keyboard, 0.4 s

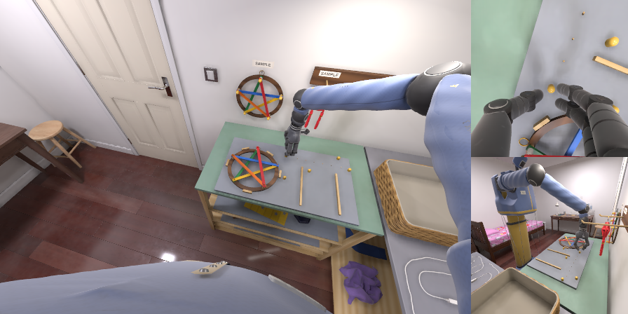R 315 814 703, 0 100 0, 4 0 -100, 22, tips 0 -23 177, 15 22 178, -15 22 178. Base. Camera 886, 0 78 62, 100 0 0

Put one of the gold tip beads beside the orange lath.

> a1 f1
